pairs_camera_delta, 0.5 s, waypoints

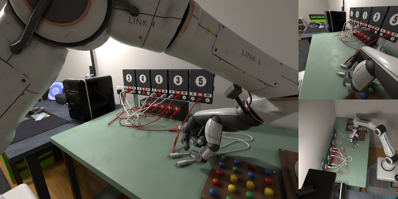R 121 168 443, -46 88 14, -21 -26 94, 4, tips 24 48 155, 25 85 157, 9 61 106, -14 58 93, -30 55 85. Base. Camera 1097, -6 -96 -28

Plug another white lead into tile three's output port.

position x=-19 y=+23 z=-12 rotation rx=+0.1 ry=-2.8 rz=-1.0 grip=-1 thumb thumb_x=+0 thumb_y=-1 thumb_z=+0 index index_x=+0 index_y=+0 index_z=+0 middle middle_x=+0 middle_y=+0 middle_z=+0 ring ring_x=+0 ring_y=+0 ring_z=+0 little little_x=+0 little_y=+0 little_z=+0 | base forward=+0 left=+0 turn_left=+0.0
